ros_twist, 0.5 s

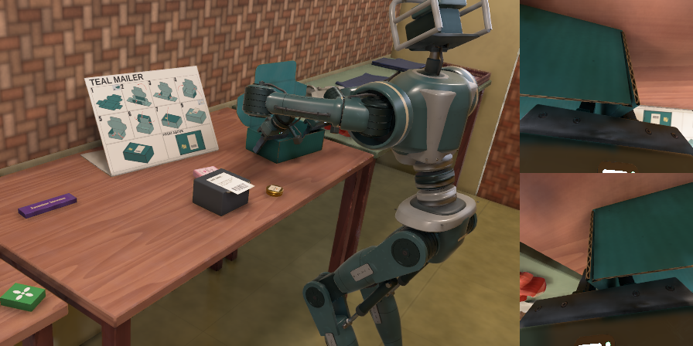R 500 -109 28, 48 -7 -87, 5 100 -5, 30. L 513 138 28, 48 10 -87, 0 99 11, 30. Base. Camera -647 1456 723, 60 -69 -41, -72 -69 10

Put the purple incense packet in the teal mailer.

right_twist: {linear: {x: -0.073, y: -0.026, z: 0.174}, angular: {x: 0.26, y: 0.19, z: -0.09}}
right_gripper: {position: 0.030}
left_twist: {linear: {x: -0.062, y: 0.035, z: 0.164}, angular: {x: -0.25, y: 0.20, z: 0.12}}
left_gripper: {position: 0.030}
cmd_vel: {linear: {x: 0.000, y: 0.000}, angular: {z: 0.000}}
